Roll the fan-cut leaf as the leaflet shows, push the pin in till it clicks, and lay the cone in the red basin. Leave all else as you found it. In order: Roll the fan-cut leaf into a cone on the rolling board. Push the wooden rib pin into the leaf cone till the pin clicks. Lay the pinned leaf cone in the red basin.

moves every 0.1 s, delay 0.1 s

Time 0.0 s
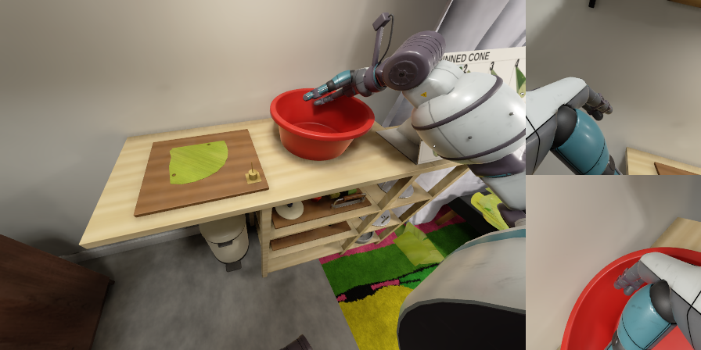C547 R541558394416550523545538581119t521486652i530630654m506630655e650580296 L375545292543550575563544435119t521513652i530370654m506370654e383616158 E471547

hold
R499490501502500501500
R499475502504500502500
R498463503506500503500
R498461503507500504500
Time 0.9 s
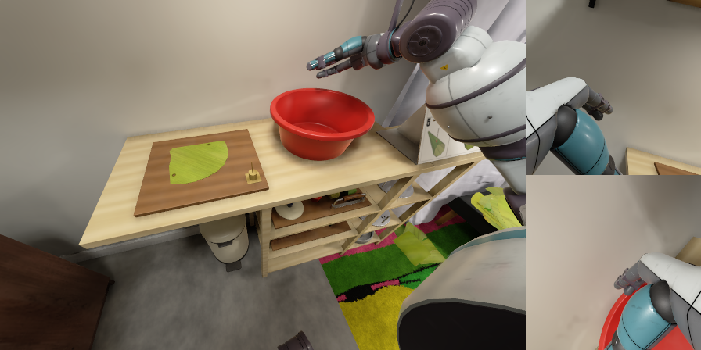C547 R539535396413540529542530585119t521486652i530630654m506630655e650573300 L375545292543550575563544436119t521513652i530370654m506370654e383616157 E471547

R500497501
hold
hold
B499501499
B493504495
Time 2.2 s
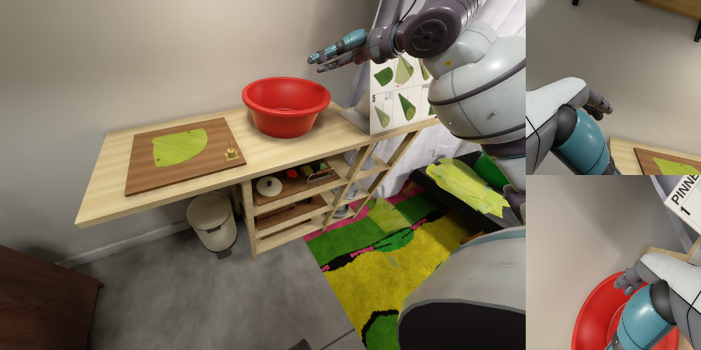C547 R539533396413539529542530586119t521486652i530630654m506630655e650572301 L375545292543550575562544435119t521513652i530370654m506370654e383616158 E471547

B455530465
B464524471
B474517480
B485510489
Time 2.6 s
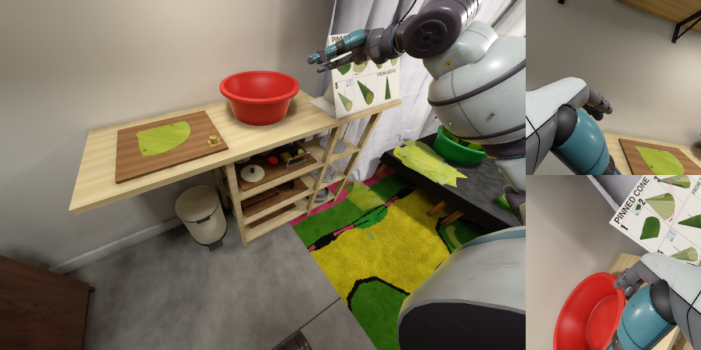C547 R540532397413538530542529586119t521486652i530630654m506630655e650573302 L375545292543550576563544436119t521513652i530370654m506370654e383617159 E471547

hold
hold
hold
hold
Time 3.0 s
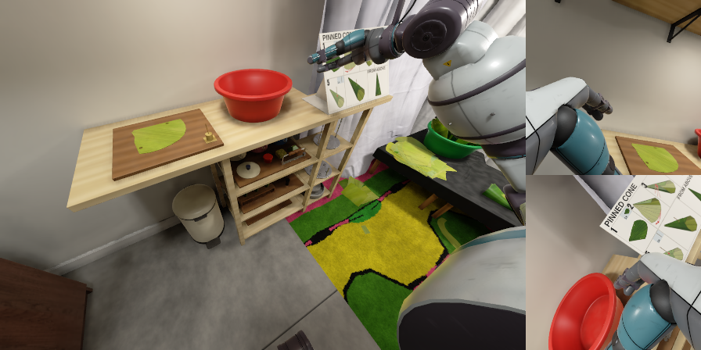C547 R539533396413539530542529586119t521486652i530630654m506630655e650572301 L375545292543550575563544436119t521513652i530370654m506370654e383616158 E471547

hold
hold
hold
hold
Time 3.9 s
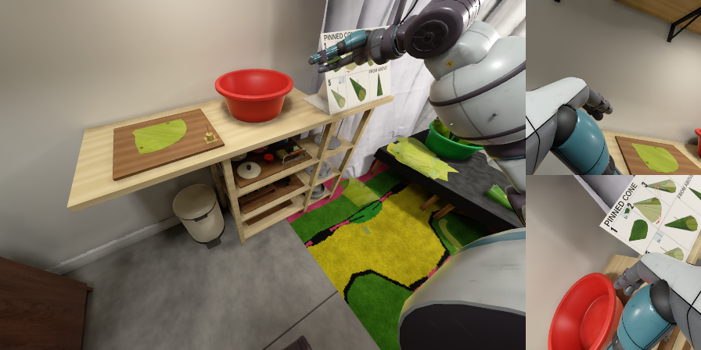C547 R542533396413539531543529585119t521486652i530630654m506630655e651572299 L376545293544550575562544435119t521513652i530370654m506370654e382616159 E472547

E591463
E600459
E587465
E557477
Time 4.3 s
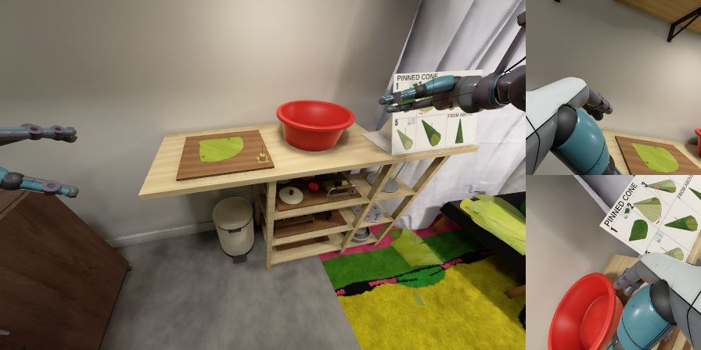C538 R595536370428539558569529566119t521486652i530630654m506630655e665575242 L403548329566550556536544418119t521513652i530370654m506370654e364619201 E492539

hold
hold
hold
hold
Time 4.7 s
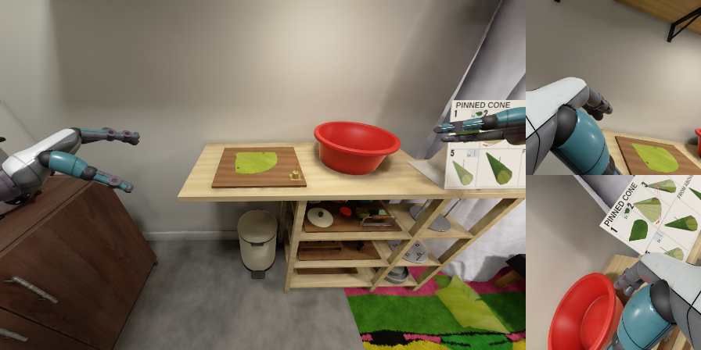C535 R614537354438539568578529555119t521486652i530630654m506630655e665576217 L419549341574550546524544413119t521513652i530370654m506370654e362620220 E500536

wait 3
Li498500500m500510500
Li496500500m500537493
Li493500499m501565468
Li493500499m502562449
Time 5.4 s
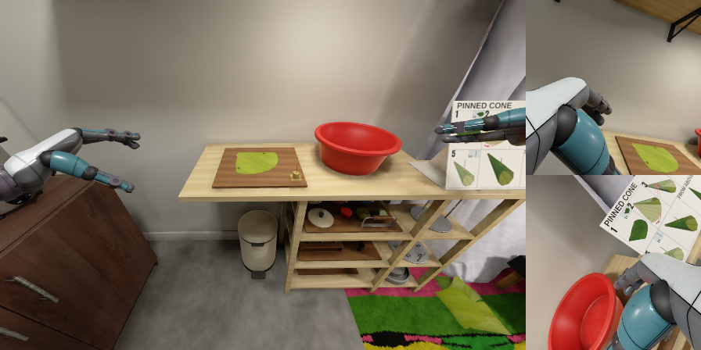C535 R614537354438539568578529555119t521486652i530630654m506630655e665576217 L419549342574550545524544413111t521514652i527371653m506394652e362620220 E500536

Lm503537448
Lm502513468
hold
Lm500501496
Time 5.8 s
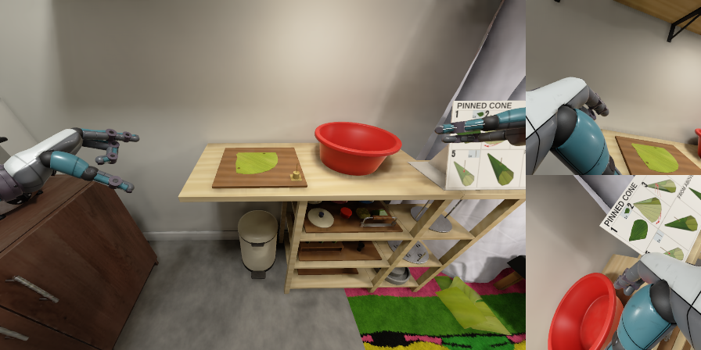C535 R614537354438539568578529555119t521486652i530630654m506630655e665576217 L419549342574550545524544413085t521514652i521371653m508445595e362620220 E500536

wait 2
Ri499500500m500492500
Ri496500500m500468494
Ri493500499m501438471
Ri493500499m502435445
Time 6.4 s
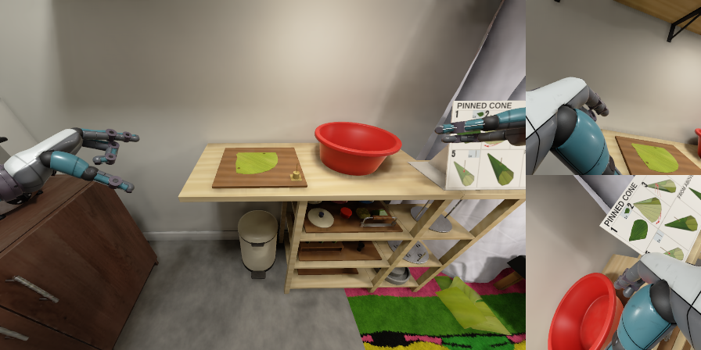C535 R614537354438539568578529555117t521486652i529629654m506619654e665576217 L419549342574550545524544413085t521514652i521371653m508446593e362620220 E500536

Rm502459451
hold
Rm501497491
Rm501499493
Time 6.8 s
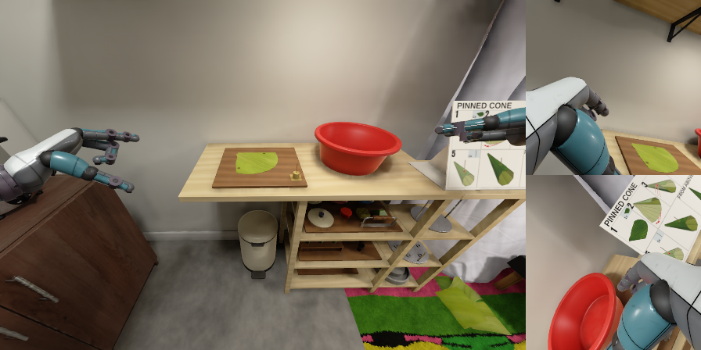C535 R614537354438539568578530555085t521486652i522629653m508556600e665576217 L419549342574550545524544413085t521514652i521371653m508446593e362620220 E500536

hold
hold
hold
hold
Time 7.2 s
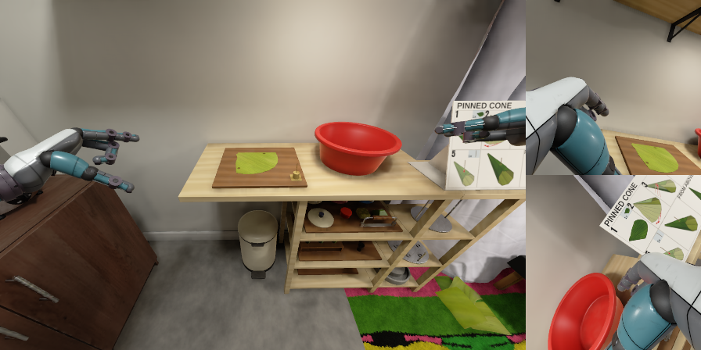C535 R614537354438539568578529555085t521486652i522629653m509555593e665576217 L419549342574550545524544413085t521514652i521371653m508446593e362620220 E500536

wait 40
R499500501500500501500
R496500502500499502500
R492500503500498504500
R489500504501497507500
R485500505501497509500
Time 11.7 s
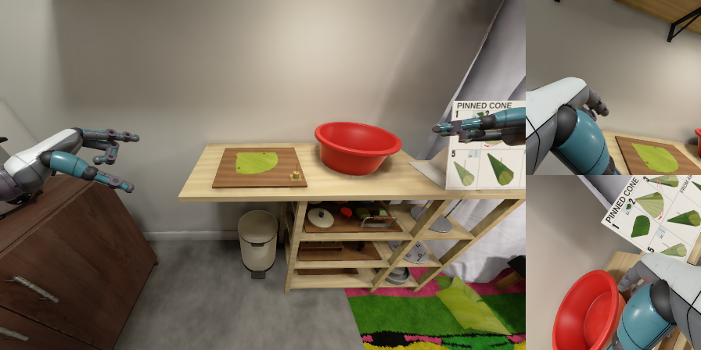C535 R612537355435536567576532556085t521486652i522629653m509555593e665576217 L419549342574550545524544413085t521514652i521371653m508446593e362620220 E500536

R482499507501496511500
R479497508500495513500
R477497509500494516500e498503509
R474496509500494518500e498502509
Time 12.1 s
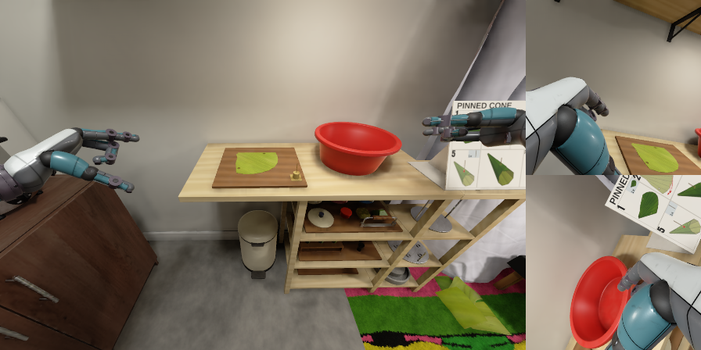C535 R604536357426524563566544561085t521486652i522629653m509555593e664577220 L419549342574550545524544413085t521514652i521371653m508446593e362620220 E500536

R471494509500494520500e498503510
R470492509500493522500e497504512
R469491509499493524500e496506513
R469489510498493526500e496504514
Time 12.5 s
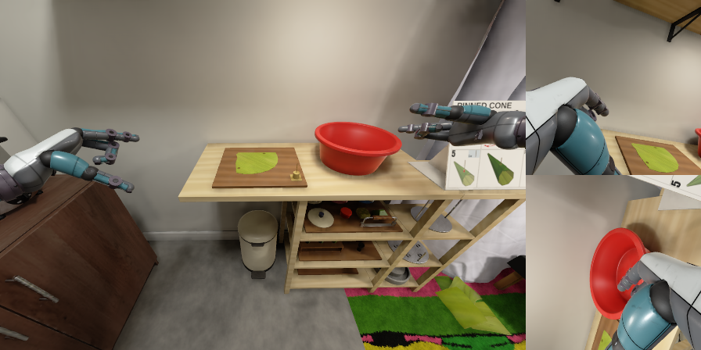C535 R591532361417502556545560566085t521486652i522629653m509555593e664578224 L419549342574550545524544413085t521514652i521371653m508446593e362620220 E500536

R469487510497492527500e496502516
R470485511495492529500e496502518
R472484511494493531500e496502518
R474483512492493533500e495501519
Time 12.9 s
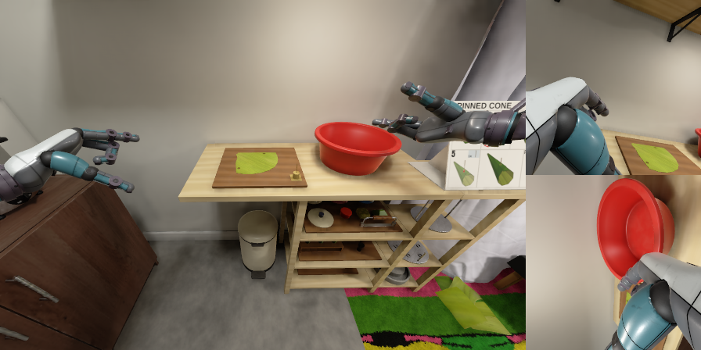C535 R579525365417472548512575565085t521486652i522629653m509555593e662579231 L419549342574550545524544413085t521514652i521371653m508446593e362620220 E500536

R476482514491493534500e495501519
R479481515489493536500e494500521
R480481517487493539500e494500521
R482480518483493543500e493500523
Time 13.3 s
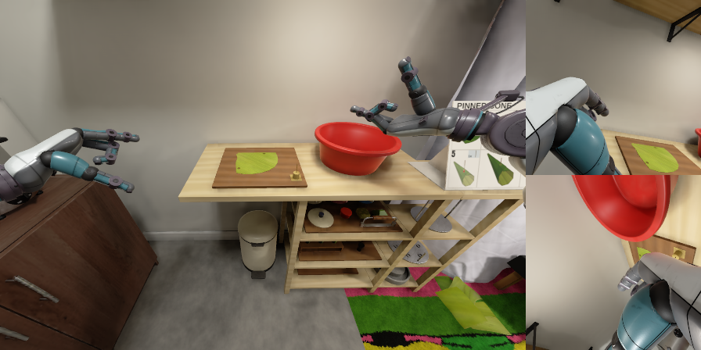C535 R570516371434441547468578553085t521486652i522629653m509555593e660579239 L419549342574550545524544413085t521514652i521371653m508446593e362620220 E500536

R484480520480492547500e491501526
R484482522476490551500e490502528
R484484524473488553500e487502530
R483489524470486554500e486502531
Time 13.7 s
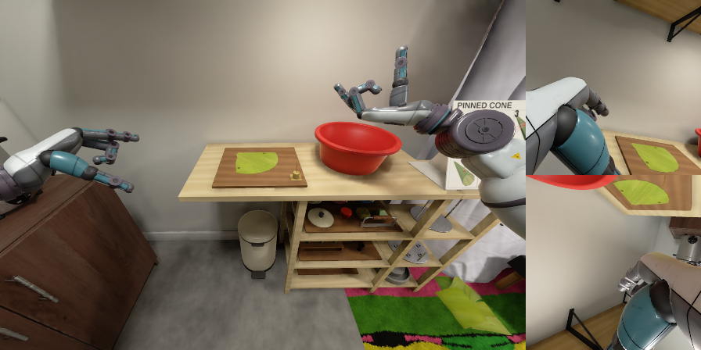C535 R565507380474425561417550526085t521486652i522629653m509555593e657579249 L419549341574550545524544413085t521514652i521371653m508446593e361620220 E500536

R482494523469485553500
R479501523469485551500
R476505522469485549500e484499530
R472512521468485547500e484497529
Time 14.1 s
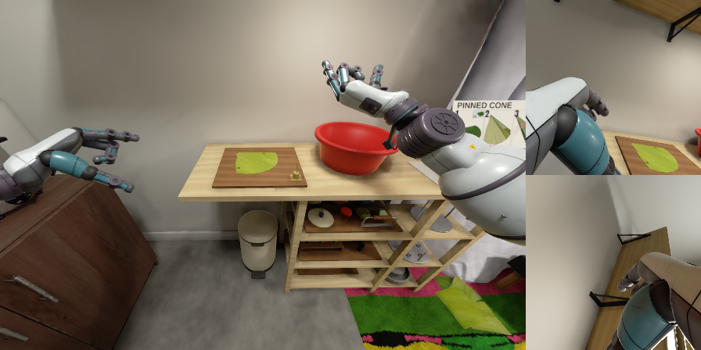C535 R559506391506452588401484498085t521486652i522629653m509555593e651579262 L419549341574550545524544413085t521514652i521371653m508446593e361620220 E500536

R469515519468486546500e484495529
R466519517468487544500e483494529
R464522515468489542500e484491528
R462525512468490540500e484490527
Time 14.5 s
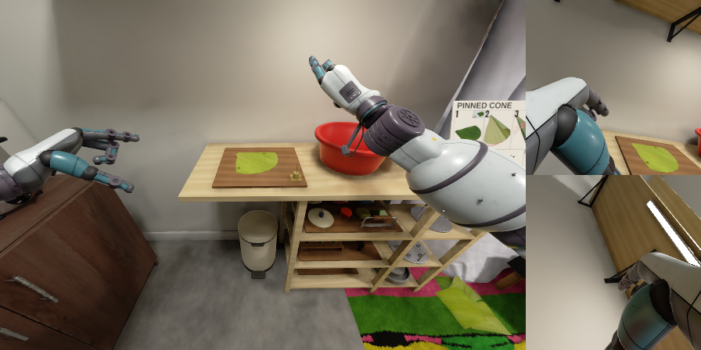C535 R546515399503500600432427502085t521486652i522629653m509555593e644578274 L419549342574550545524544413085t521514652i521371653m508446593e362620220 E500536

R460528508468492537500e484489526
R460529505469494534500e484487525
R461529501470496532500e485486524
R463530499470498529500e485485523
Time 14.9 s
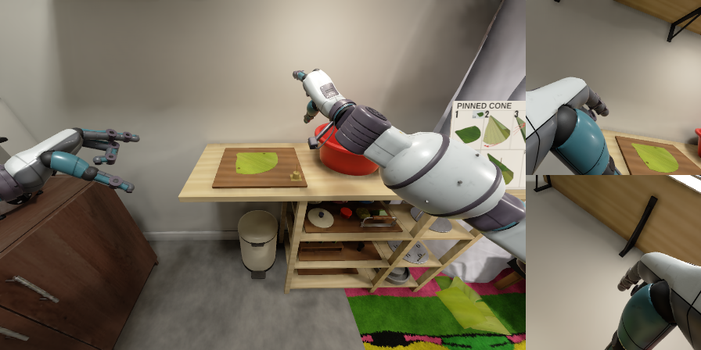C535 R529529402482539590474410534085t521486652i522629653m509555593e637574285 L419549342574550545524544413085t521514652i521371653m508446593e362620220 E500536

R465530496471500526500e486485521
R468528494473502523500e486484520
R472528492474503520500e487484518
R475527491476504517500e488484517
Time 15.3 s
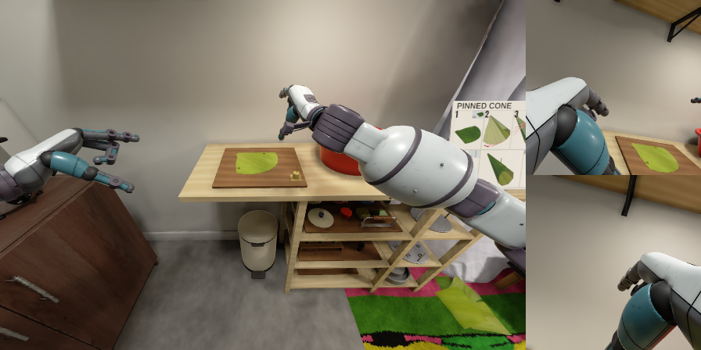C535 R514542400463561570505426567085t521486652i522629653m509555593e631569293 L419549342574550545524544413085t521514652i521371653m508446593e362620220 E500536

R479525491478505515500e489484515
R482524490480506512500e489485514
R485521490481507510500e489486513
R487520490483507508500e491487511
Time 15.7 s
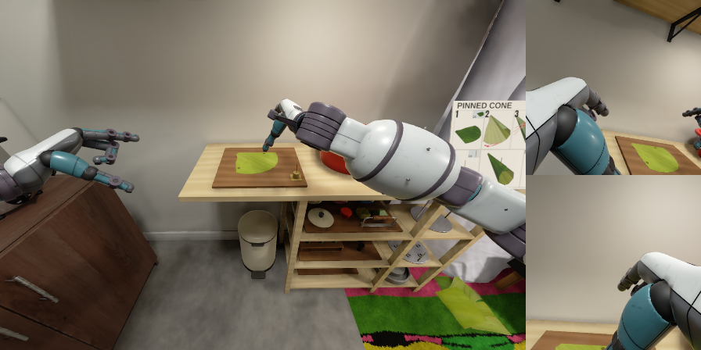C535 R505552395454571553524452585085t521486652i522629653m509555593e627563299 L419549342574550545524544413085t521514652i521371653m508446593e362620220 E500536

R490516491486506507500e492488509
R492514492488505505500e494489508
R495512493490505504500e494491507
R496510494492504503500e495493505
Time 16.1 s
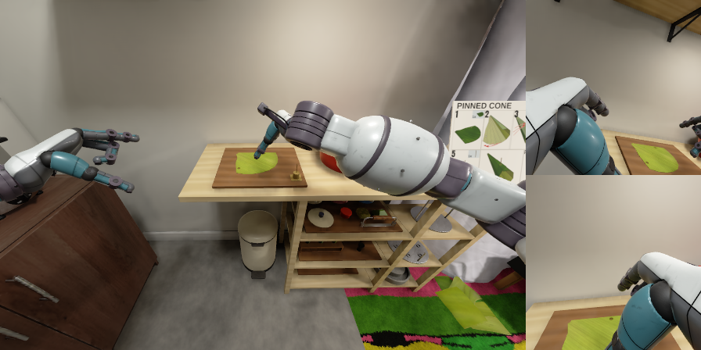C535 R501559391450575543535472589085t521486652i522629653m509555593e623559303 L419549342574550545524544413085t521514652i521371653m508446593e362620220 E500536

R497506495494503502500e496494504
R498504497e497496503
R499502498498501500500e498498502
Re499498501
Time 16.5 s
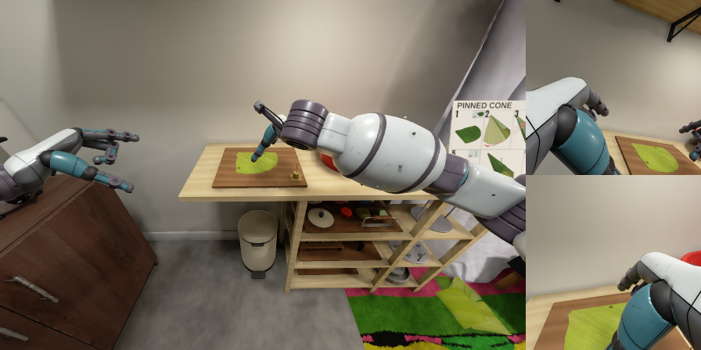C535 R500562389450577540539479590085t521486652i522629653m509555593e622557305 L419549342574550545524544413085t521514652i521371653m508446593e362620220 E500536

hold
R500500500
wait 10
R500502502t500502501i500491502 L511500510t500498501i500509502
R500505503t500505501i500487502 L522501520t500494501i500513502
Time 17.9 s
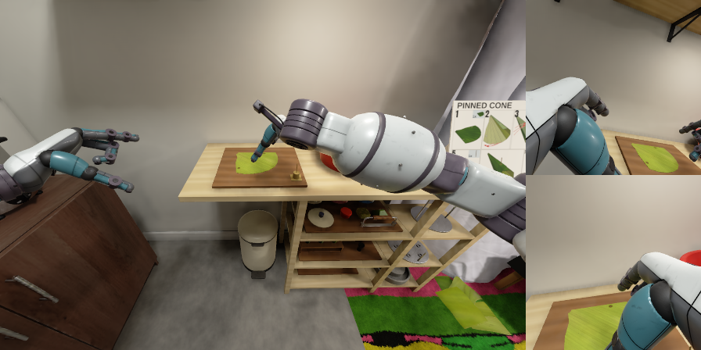C535 R500562389450577540539479590085t521486652i522629653m509555593e622556305 L419549342574550545524544413085t521514652i521371653m508446593e362620220 E500536

R500507505t500509501i500485501 L528502527t500491501i500515501
R500507505t500511501i500488500 L528502527t500489501i500512500
R500505504t500512501i500489500 L528502526501500501500t500489501i500510500
R500505503i500490500 L528502525501501503500i500510500
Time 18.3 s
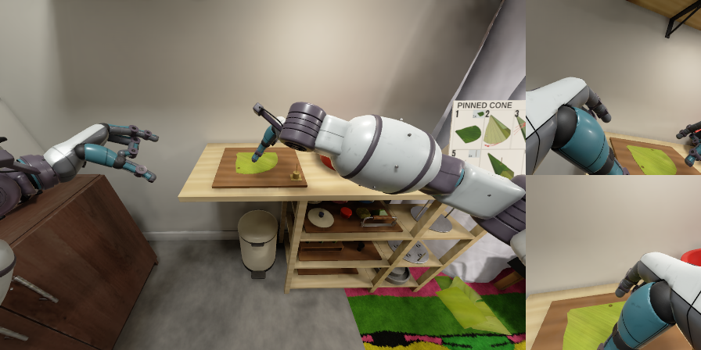C535 R500564391450577540539479590069t522494654i522613654m509555593e621557305 L429549351574550545523544413069t521506654i521387654m508446593e362619231 E500536

R501506504t500504498i500489500 L528503526502503506500t500496498i500511500e509496533
R500507504t500506499i500489500 L528503526503504508500t500494499i500511500e507494533
R500507504t500508499i500489500 L528504526504504510500t500491499i501511500e506492532
R500507503t499510500i500489500 L528504526504504511500t500490500i501511500e506491532
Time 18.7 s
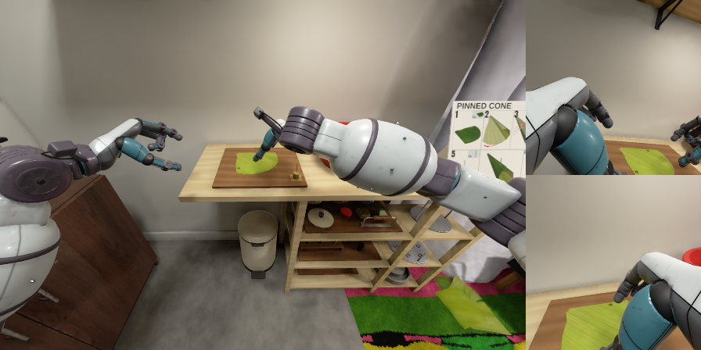C535 R500566392450577540539479590053t522504653i522600654m509555593e621559305 L440551361572554544517547414053t522496653i521400654m508446593e365618244 E500536

R500505504t500511500i501489500 L527504526504505511500t500489500i501511500
R500506504t500512500i501490500 L527506525504505511500t500489500i501510500
R500507504t500512500i500496500 L526508524505505511500t500488500i500504500
R500507503t500511500i500497500 L525509524505505511500t500489500i500504500
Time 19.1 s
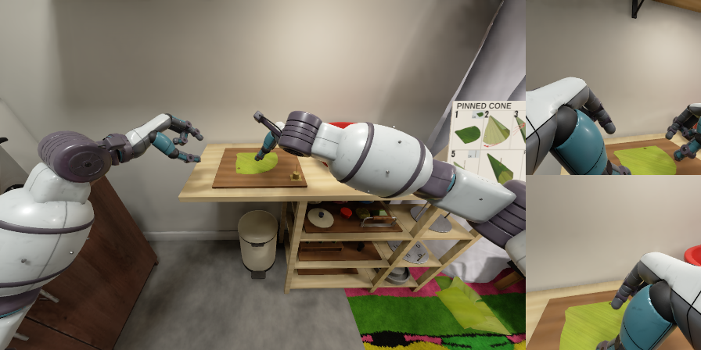C535 R500569394450577540539479590033t521516653i523587654m509554593e621560305 L451553372566563542503553415034t522484653i523413655m508446593e368613257 E500536

R501507503t500510500 L524509522504505511500t500490500
R501507503t500501500i500500501 L523509521504505511500t500495500i500499500
R500507503t500506499i501491498m500500499 L521510519504506512500t500494499i501509498m500500498
R500506502t500500501i500499500m499500500 L520512518504506512500t500501500i500501500m501500500
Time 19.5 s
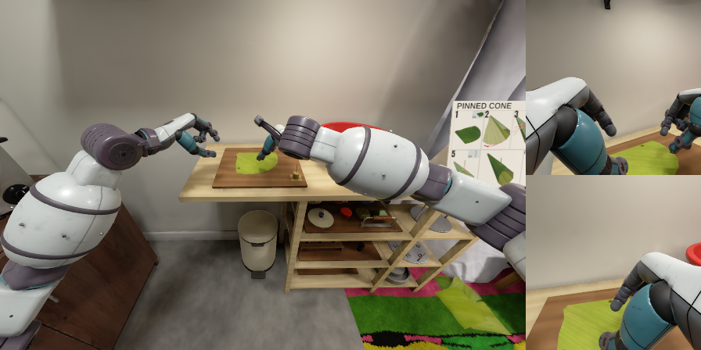C535 R500572395450577540539479590021t521528653i523584655m509554593e621562304 L461557381558570542489557419021t522472653i523416655m508446593e372610267 E500536

R500506502t500504500 L518512516504505511500t500498500
R500506502t500503500m500500501 L516513515505505511500t500497500i500500501m500500501
R500506502t501512498i501490498m500500498e500500500 L514513514505505511500t501483497i502514496m500500497
R500506501t500501500i500501500m501500500 L513515513504505511500t500499500i500499500m499500500
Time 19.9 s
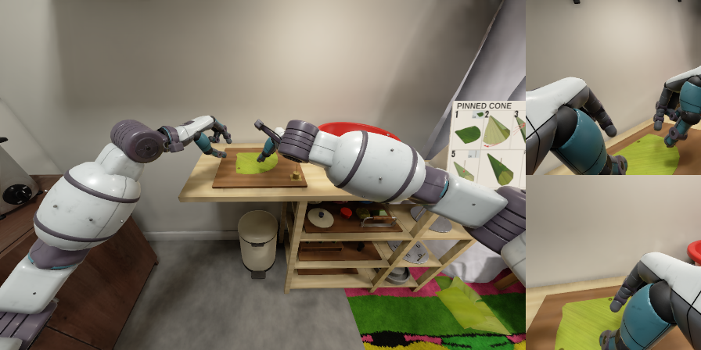C535 R500575396450577540539479590017t521530653i523582655m508555593e620563304 L468562388549576542473559424018t522470653i523418655m509446593e374606275 E500536

R500506501t500500501 L513516511504505511500t499501501
R500506501m500500501 L512517510504506511500
R500506501t500499500 L510517508504506511500t500502501
R500506501 L507518507504505511500
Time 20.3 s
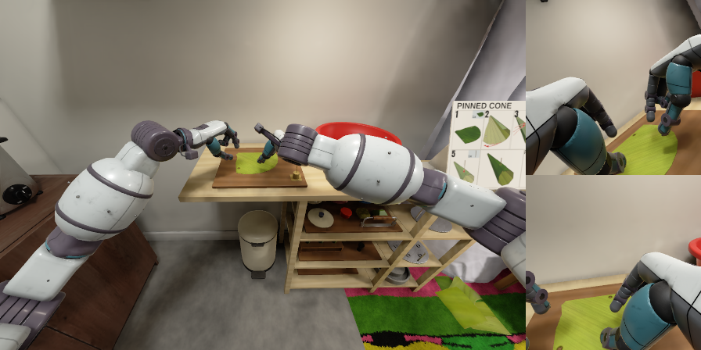C535 R500577397450577540539479590015t521533653i523583655m509555593e620564304 L473569393540581543458558430014t521467653i523418654m508446593e376603279 E500536

R500507500 L506519506504505512500
R500506500 L505518505504505511500
L503512502502503507500
hold
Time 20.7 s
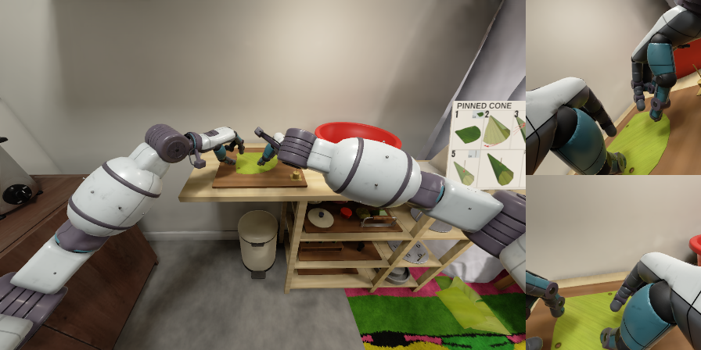C535 R500580397450577540539479590015t521533653i523583655m509555593e620566304 L475576396529584545444554437015t521467653i523417655m508446593e376601282 E500536

hold
hold
hold
R494508502500499500500 L495506502
R489516504e492506504 L491512504501500500500
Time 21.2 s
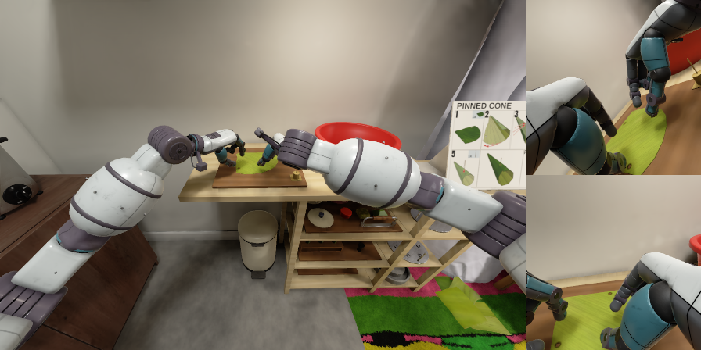C535 R500580397450577540539479590015t521533653i523583655m509555593e620566303 L475578396528585545443553437015t521467653i523417655m508446593e376601282 E500536

R490520503 L493517503
R495515501 L498516502
R500510500 L502510500
R501506500 L503505500
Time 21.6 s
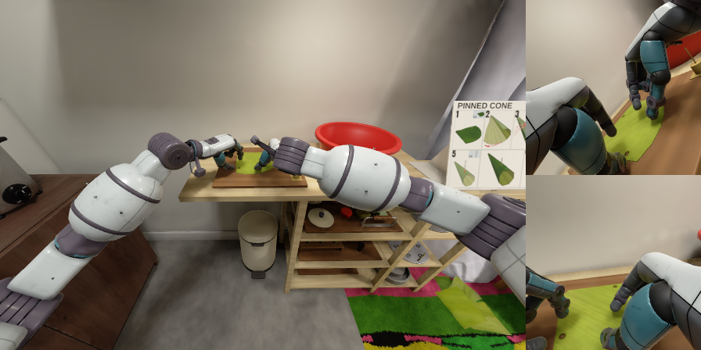C535 R497586398450577539538479590015t521533653i523583655m509555593e618568304 L473583397528584546443553438015t521467653i523417655m508446593e375603279 E500536

L503503500
L504503501t500501500
L506502501
L506502501
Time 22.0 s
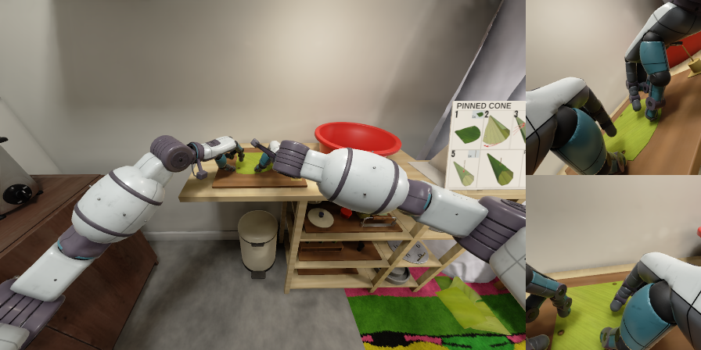C535 R497587398450577539539479590015t522534653i523583655m509555593e618569304 L474584397528584546443553438014t521466653i523417655m508446593e376603279 E500536

Rt499499501 L504499501
Rt498499501 L502496501t501503500
Rt498498501 L502494501
L502493501
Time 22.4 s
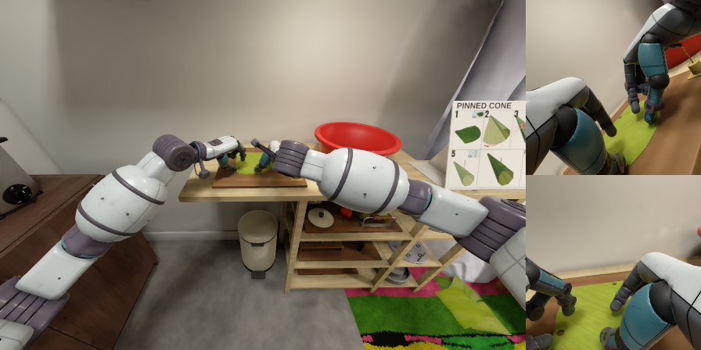C535 R497587398450577539539479590015t522533653i523583655m509555593e618569304 L475584397528584546442553438016t521467653i523417655m508446593e377603280 E500536

Rt498498500 L503492501
L505492502t501499500
Rt498498500 L507493502
Rt498498500 L508495503t501498500
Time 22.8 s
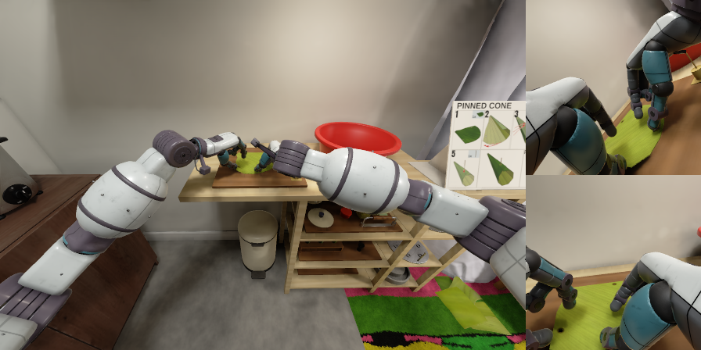C535 R497587398450577539539479590015t522533653i523583655m509555593e618569304 L477580398528584546442553438017t521469653i523417655m508446593e378602282 E500536

Rt498498500 L508496503t502497500
Rt498497500 L509498504
Rt498497500 L509500504500500499500
L508502503t503499501
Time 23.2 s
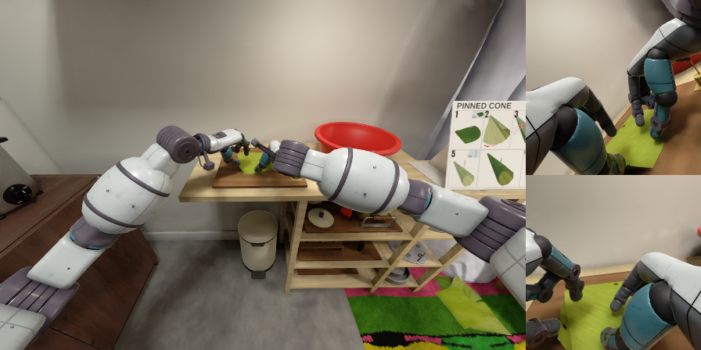C535 R497587398450577539539479590014t521534653i523583655m509555593e618569304 L480578399528584546442553438015t521467653i523417655m508446593e380602285 E500536

L499504499503500501500
L490504494507501503500t502502501
L483508490511502505500t501505501
L484512490513503506500t500507501
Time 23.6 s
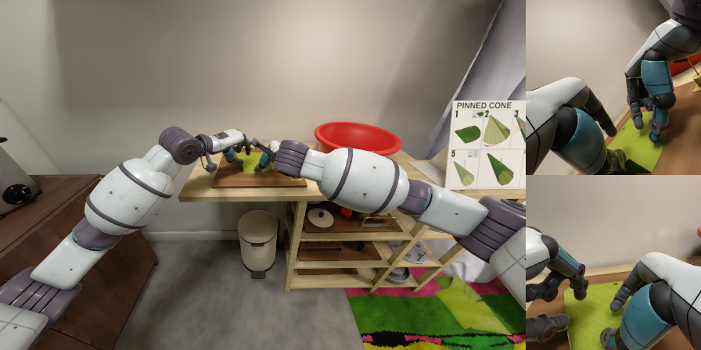C535 R497587398450577539539480590015t522533653i523583655m509555593e618569304 L480578398527583550441555440010t523462653i523417655m508446593e380603284 E500536

L490515492513503506500t500505501
Rt498497501 L497513495513502506500t499502500
L503509497512502505500t499500499
L506505498510502505500t499499499
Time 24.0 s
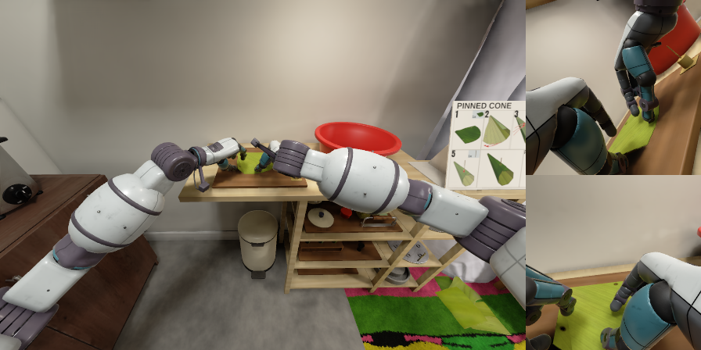C535 R497587398450577539539479590015t521533653i523583655m509555593e618569304 L475582395522575563435559453017t523469654i523417655m508446593e374605275 E500536

R500502500
L502501499502500501500
Rt498496500
hold
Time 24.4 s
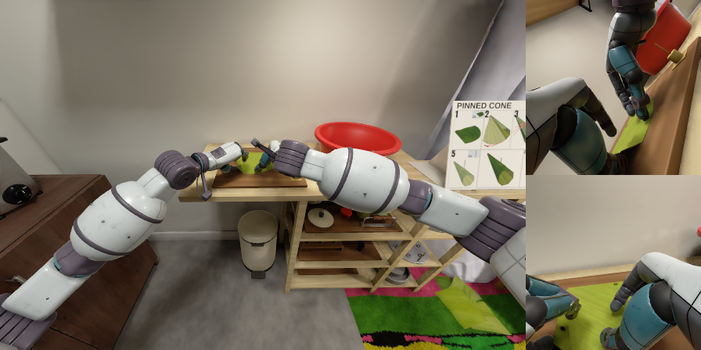C535 R497587398450577539539479590015t522533653i523583655m509555593e618569304 L477583395520569569431560459016t522468653i523417655m508446593e374607273 E500536

Rt497496500
L503502501500501500500t500497500i500502500
L510504502500502500500t500498500i500501500
L512505502t500495499i500504499m500500498
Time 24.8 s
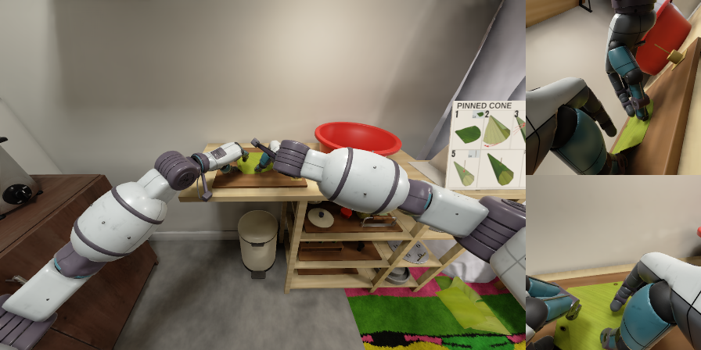C535 R497587398450577539539479590015t521533653i523583655m509555593e618569304 L477583395520569569431560460015t522467653i523417655m508446593e374607273 E500536

L506504501t500499500i500501500m501500500
L499504500t500497500i500503500m500500501
Rt497496501 L496503500t500499501i500502501
L496503500t500499501i500503501
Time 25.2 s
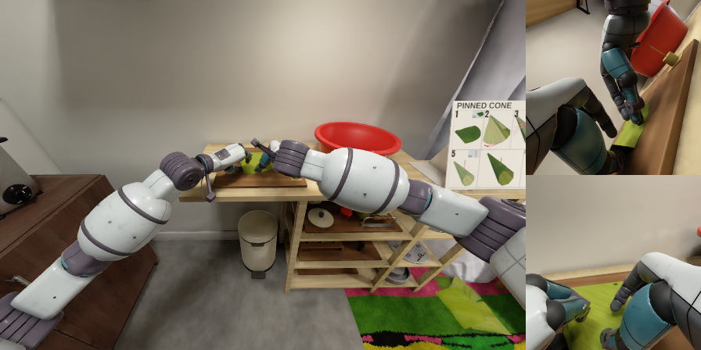C535 R497587398450577539539479590015t521533653i523583655m509555593e618569304 L480585395521569569431560461009t521462652i523420654m509446592e376608274 E500536

L496503500t500499501i500504500
L496503500t500499501i501506500
L497502500t500499501i501506500
L497502500t500499501i501505500
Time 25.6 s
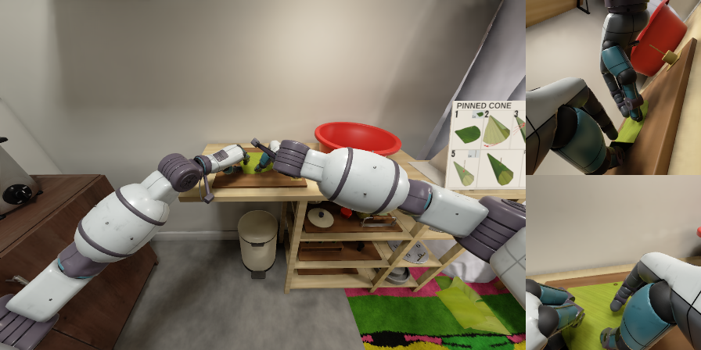C535 R497587398450577539539479590015t521533653i523583655m509555593e618569304 L479586395521569569431560461001t522456652i524424655m508446593e374608273 E500536

L498502500t500498501i501506500
Lt499498501i500506500
Lt499498501i500506500
Lt499496500
